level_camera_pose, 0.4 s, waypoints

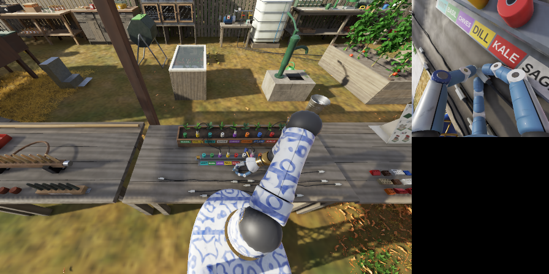R 195 812 384, -70 71 1, 71 70 0, 14, tips 0 -16 147, 15 3 145, -13 3 145. Base. Head 0 51. Camera 826, 0 78 63, 100 0 0
R549703346430571501571570500014t500500500i500500500m500500500 B500500500 E500500

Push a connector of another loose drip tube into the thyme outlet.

R549704346430571501571570500013t500488500i488498497m512497496
